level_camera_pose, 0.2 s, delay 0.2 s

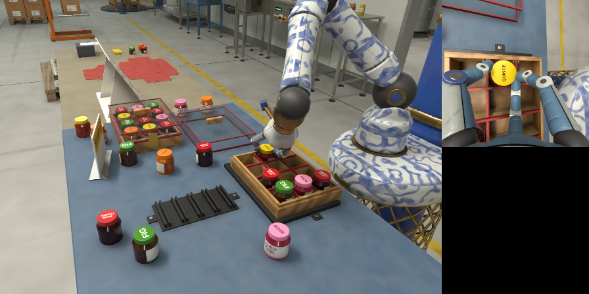R 166 474 830, 0 80 60, 100 1 -2, 25, tips 0 -49 146, 6 4 145, -5 4 146. Base. Camera 545, 1 49 87, 100 -2 0
R542619458500580560600501498025t500500500i500500500m500500500 B500500500

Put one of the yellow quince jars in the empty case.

R542618458500580560600501498015t500499500i499500500m501500500
